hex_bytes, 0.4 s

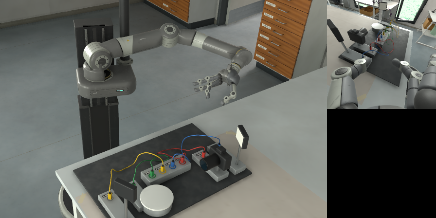R 307 1048 1635, -51 50 -71, -83 -6 55, 60, tips 0 -43 176, 30 125 157, 0 41 178, -30 124 157. Base. Camera 1285, 2 57 82, 100 -4 0

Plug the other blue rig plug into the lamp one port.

84D8407EF7CE7F38249AF800800800800800800800800800800800800800800800
